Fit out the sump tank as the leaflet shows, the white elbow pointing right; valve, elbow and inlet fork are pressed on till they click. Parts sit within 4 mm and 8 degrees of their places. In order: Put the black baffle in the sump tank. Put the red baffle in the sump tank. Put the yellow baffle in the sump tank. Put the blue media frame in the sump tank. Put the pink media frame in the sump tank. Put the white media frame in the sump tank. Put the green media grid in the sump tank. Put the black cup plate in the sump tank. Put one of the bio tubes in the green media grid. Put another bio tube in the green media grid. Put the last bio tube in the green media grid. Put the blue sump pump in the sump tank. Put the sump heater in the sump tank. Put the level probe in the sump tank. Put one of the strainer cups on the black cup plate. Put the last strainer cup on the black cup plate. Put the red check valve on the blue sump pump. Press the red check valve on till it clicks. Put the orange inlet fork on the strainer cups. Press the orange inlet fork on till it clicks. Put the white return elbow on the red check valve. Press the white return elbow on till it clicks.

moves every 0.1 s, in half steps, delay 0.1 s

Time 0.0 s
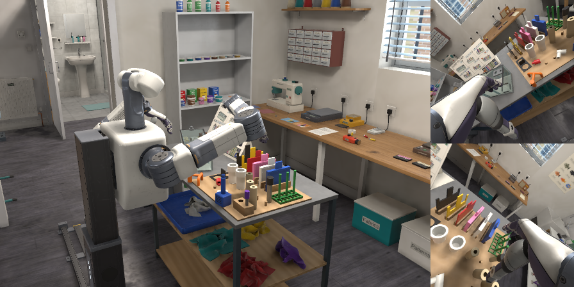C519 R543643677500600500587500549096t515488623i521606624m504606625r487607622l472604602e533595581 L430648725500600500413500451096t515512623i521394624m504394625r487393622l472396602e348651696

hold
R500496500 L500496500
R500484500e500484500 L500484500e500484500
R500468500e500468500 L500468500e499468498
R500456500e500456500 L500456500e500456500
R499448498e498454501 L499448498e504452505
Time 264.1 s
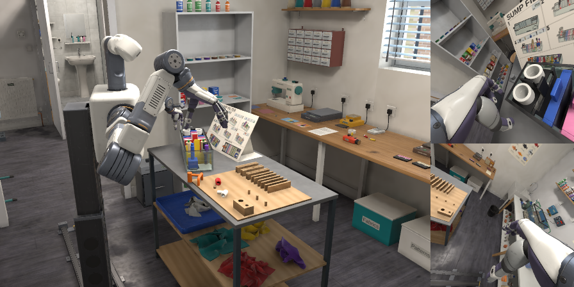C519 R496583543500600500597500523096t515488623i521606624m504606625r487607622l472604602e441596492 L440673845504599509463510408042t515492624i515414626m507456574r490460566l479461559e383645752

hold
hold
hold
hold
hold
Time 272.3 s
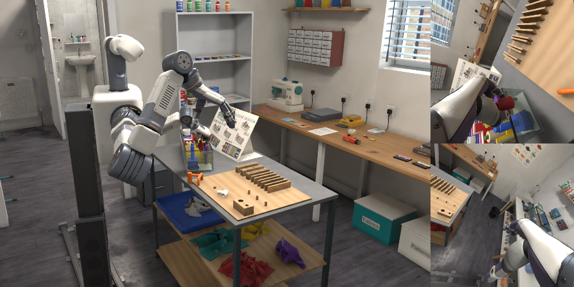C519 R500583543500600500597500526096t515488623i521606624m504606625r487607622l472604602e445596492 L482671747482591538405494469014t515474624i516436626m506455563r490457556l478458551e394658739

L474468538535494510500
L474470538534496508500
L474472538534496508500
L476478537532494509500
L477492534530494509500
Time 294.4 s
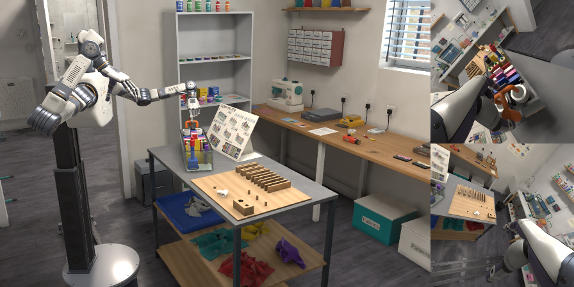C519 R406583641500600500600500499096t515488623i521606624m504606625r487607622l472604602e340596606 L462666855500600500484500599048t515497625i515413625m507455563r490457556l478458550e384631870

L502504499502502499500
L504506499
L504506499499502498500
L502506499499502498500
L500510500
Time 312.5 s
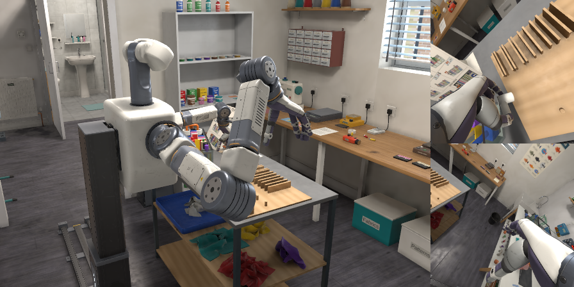C519 R550583508500600500588500548096t515488623i521606624m504606625r487607622l472604602e509596445 L510673734458590486431458441031t516485624i514423625m507455562r490457556l478458551e437625697

L471474534521476519500
L469474533521478519500
L464476532520478517500
L462476531520476517500
L457478530519476519500
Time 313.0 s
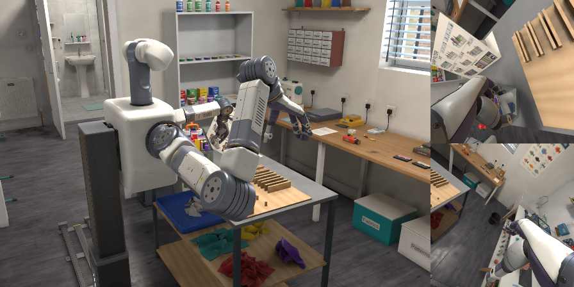C519 R550583508500600500588500548096t515488623i521606624m504606625r487607622l472604602e509596445 L502666744445583492454462420031t516485624i514423625m507455562r490457556l478458551e440621698

L457476529519476519500
L457476529521476519500
L455476529521476519500e501482504
L455476529521476519500t500477495
L453476530521476519500
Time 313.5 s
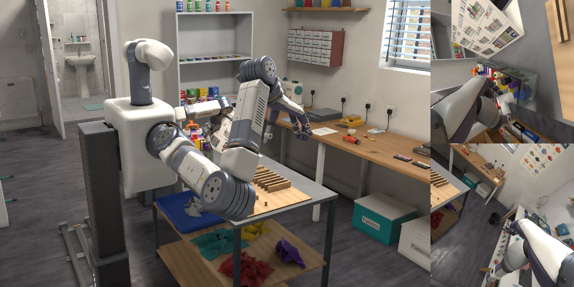C519 R550583508500600500588500548096t515488623i521606624m504606625r487607622l472604602e509596445 L491660751435575493477471407031t516485624i514423625m507455562r490457556l478458551e441618699

L454476527519478519500
L455478529519478519500
L457484529520478517500
L460490525518478515500
L467506521515482514500
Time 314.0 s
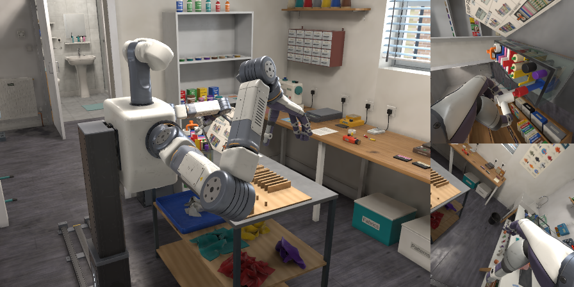C519 R550583508500600500588500548096t515488623i521606624m504606625r487607622l472604602e509596445 L476652760424564490505490401031t516485624i514423625m507455562r490457556l478458551e443615699

L476518516512488511500
L486524509506494506500
L495522504
hold
hold
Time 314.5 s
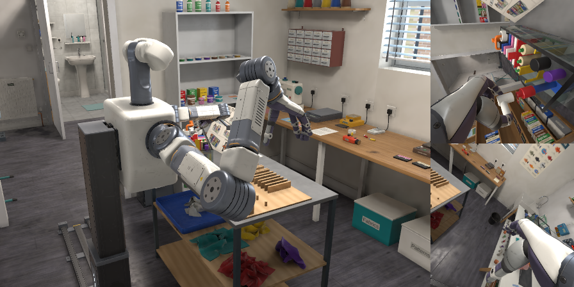C519 R550583508500600500588500548096t515488623i521606624m504606625r487607622l472604602e509596445 L470656763420558487516499401031t516485624i514423625m507455562r490457556l478458551e446616697

L500500500502500499500
hold
hold
hold
hold
L502502499497502499500t500478495i504523495
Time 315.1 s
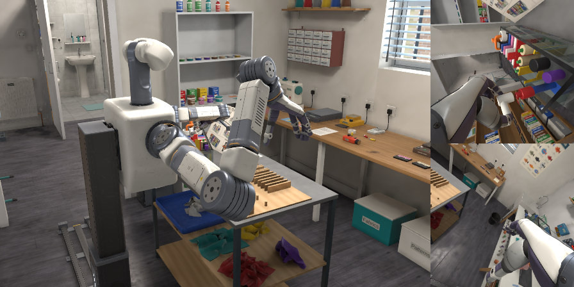C519 R550583508500600500588500548096t515488623i521606624m504606625r487607622l472604602e509596445 L470657764420559487516500401031t516485624i514423625m507455562r490457556l478458551e446617697

L502506499497502497500
L502506499497504497500
L502506499497504497500
L500510500
L500512500
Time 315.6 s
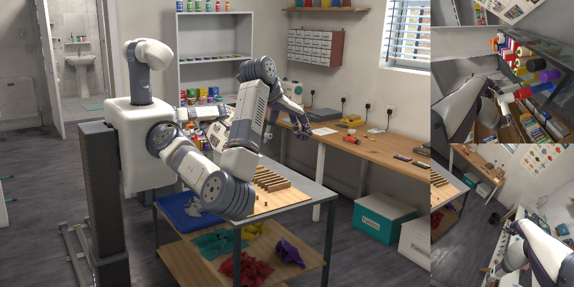C519 R550583508500600500588500548096t515488623i521606624m504606625r487607622l472604602e509596445 L471658763421560488513497401031t515485624i516423625m507455562r490457556l478458551e445617697

L500512500
L500512500
L500512500
L502510499
hold
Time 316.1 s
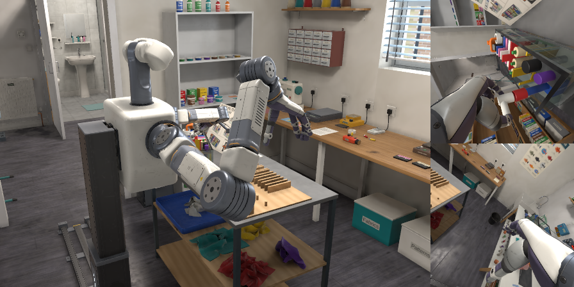C519 R550583508500600500588500548096t515488623i521606624m504606625r487607622l472604602e509596445 L471661764421560488513497401031t515485624i516423625m507455562r490457556l478458551e446618697

Lt502478496i502522495
hold
hold
hold
L498498501t501485498i502515498
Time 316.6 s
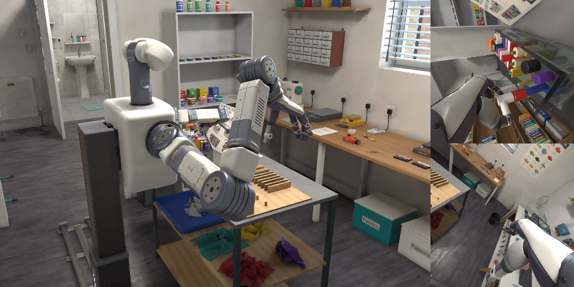C519 R550583508500600500588500548096t515488623i521606624m504606625r487607622l472604602e509596445 L471662763421560488513497401031t516485624i515423625m507455562r490457556l478458551e446619697

Lt500496500i500503500
L500496500t500501500i500498500
L500492500t500503500i500497500
L500480500t500506500i500494500m500500501r500501501l500500501
L500468500t499510500i500490500m500501505r500502504
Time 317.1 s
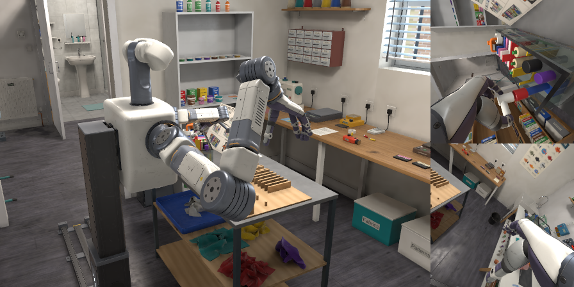C519 R550583508500600500588500548096t515488623i521606624m504606625r487607622l472604602e509596445 L471660763421560488513497401035t516487624i515420625m507455562r490457556l478458551e445618697

L499466498502500493500t499507500i500493500m500502507r500501503l501502505
L498470494503500484500t500503500m500502508r500501506l500501503
L496480493503498476500m500500506l500501502
L496490493504498472500m500500504r500500504l501502503
L496492493505500469500r500500502e446494515
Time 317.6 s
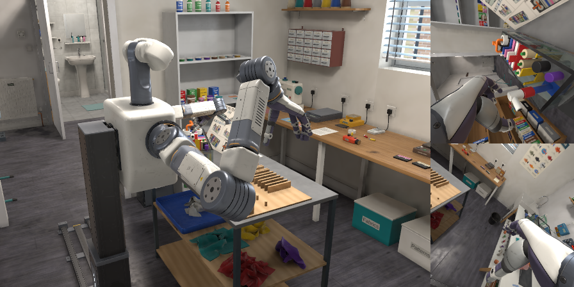C519 R550583508500600500588500548096t515488623i521606624m504606625r487607622l472604602e509596445 L471653762430571489513497401045t515495624i515412625m507457572r490459563l478460555e438616700

L496494493505500469500m500500502r500500502l501501503
L495494491504498472500
L495496491504498472500r500501501
L496496493505500469500r500501501l500499501
L496496493505500469500
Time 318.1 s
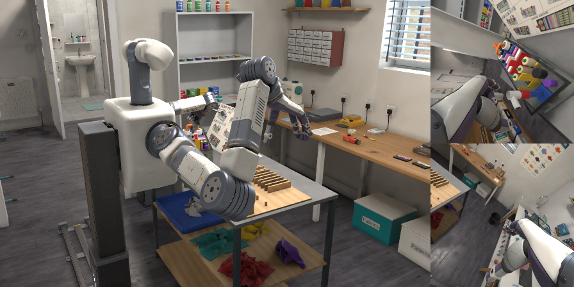C519 R550583508500600500588500548096t515488623i521606624m504606625r487607622l472604602e509596445 L470653760453588493513498401045t515495624i515412625m507457574r490460565l479462559e423616702

L493498492503500470500
L493498492503500470500
L495498491505498469500
L495500491505498471500
L496502493504500472500
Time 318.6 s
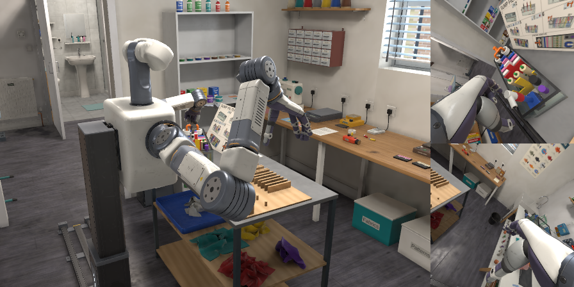C519 R550583508500600500588500548096t515488623i521606624m504606625r487607622l472604602e509596445 L470652758480598497513499401045t515495624i515412625m507457575r490460566l479461559e408615702

L496502493504500473500
L496504495503500478500
L497508497501500485500
L499506498499500492500
hold
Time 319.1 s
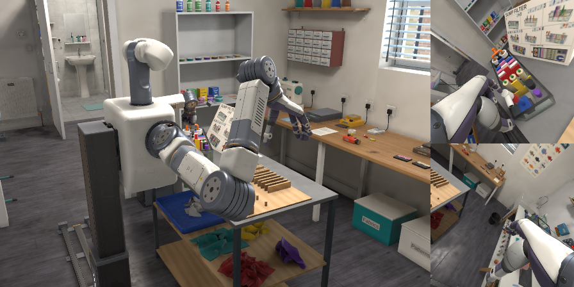C519 R550583508500600500588500548096t515488623i521606624m504606625r487607622l472604602e509596445 L470654757500600500513500401045t515495624i515412625m507457575r490460566l479461559e396611700

hold
hold
hold
L499506498
L501514496
L501518496
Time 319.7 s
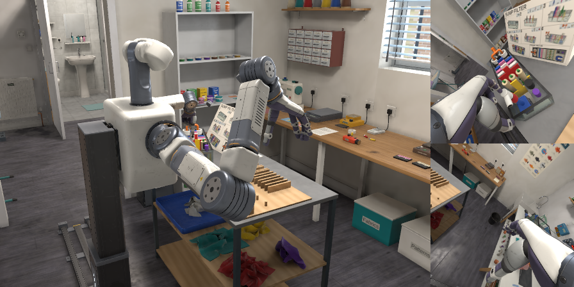C519 R550583508500600500588500548096t515488623i521606624m504606625r487607622l472604602e509596445 L470654757500600500513499401045t515495624i515412625m507457575r490460566l479461559e395610700

L499518498
L500518500
L500526500
L499532503i501501500
L499538503
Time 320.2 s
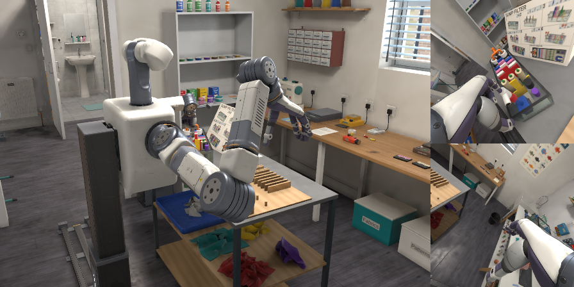C519 R550584507500600500588500548096t515488623i521606624m504606625r487607622l472604602e509596445 L470656756501600502513502401046t515495624i514411625m507457575r490460566l479461559e395611700

L499544503
L499548503492500502500i502503501
hold
Li502505502
L499530504
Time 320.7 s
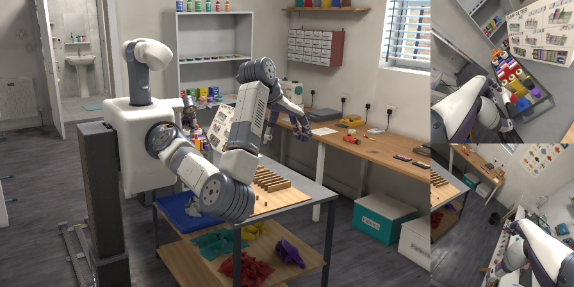C519 R550584506500600501588500548096t515488623i521606624m504606625r487607622l472604602e509596445 L470657756501600506513506401047t515495624i515409624m507457575r490460566l479461559e394611700

L499516504i501507502
L501500504
L501490502i501507501
L500490500
L499492498i500501500
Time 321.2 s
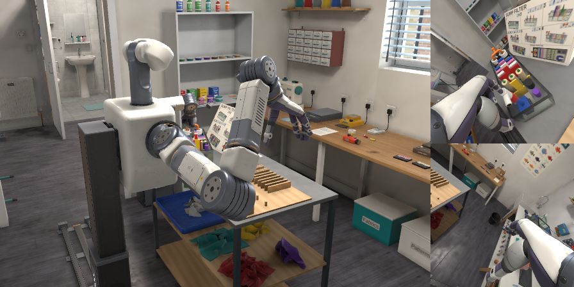C519 R550583509500600500588500548096t515488623i521606624m504606625r487607622l472604602e509596445 L470656757500600501513501401044t515495624i516416626m507457575r490460566l479461559e395611700

Li499497499
Li499496499
L501498502t500506500i499490499
L501484502
L500466500
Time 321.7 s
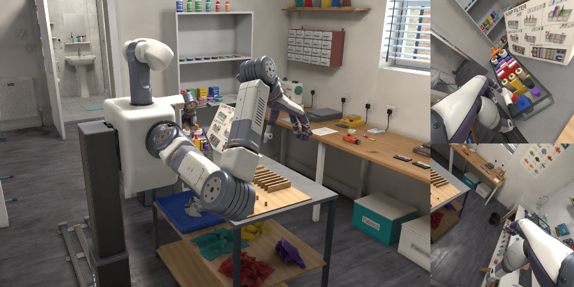C519 R550583508500600500588500548096t515488623i521606624m504606625r487607622l472604602e509596445 L470654756500600500513500401050t515497624i515409626m507457575r490460566l479461559e395611700

L500448500
L499438498
L489432493e492474502
L474432485
L450442474
